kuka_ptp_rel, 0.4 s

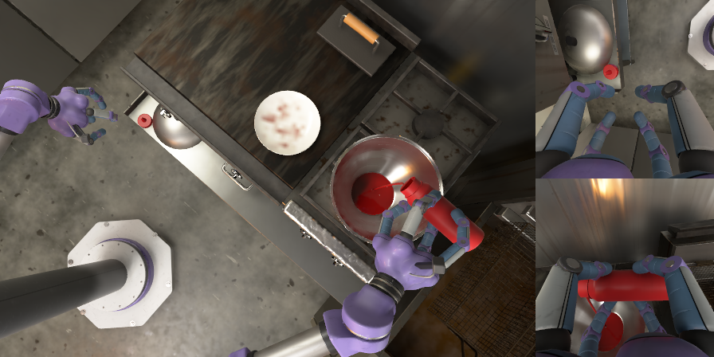R joints 46 37 51 -123 42 -92, 895 -640 1119, 97 3 -26, -19 -62 -76, 67, tips 0 -44 177, 40 -7 176, -7 42 177, -42 9 177. L joints 3 -4 103 39 -110 74, 555 205 770, 27 -13 -95, -76 -64 -13, 58, tips 0 39 179, 38 0 179, 0 -39 179, -39 0 179. Camera 655 -412 1888, 9 9 -99, 66 -75 -1

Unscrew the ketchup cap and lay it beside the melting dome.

R: PTP_REL {A1 -0.62, A2 -0.33, A3 1.45, A4 -2.06, A5 -0.21, A6 1.13}
R: GRIP(51.9)
L: PTP_REL {A1 0.00, A2 0.05, A3 -0.01, A4 0.06, A5 0.01, A6 0.01}
